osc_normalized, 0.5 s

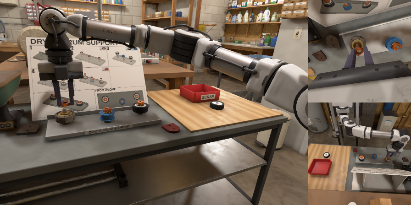R 693 452 893, 0 0 -100, -3 -100 0, 23. Base. Camera 83 455 1105, 84 -42 -35, -43 -90 4

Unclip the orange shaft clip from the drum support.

[-0.236, -0.251, -0.182, -0.002, 0.006, 0.015, 1.00, 0.000, 0.000, 0.000]
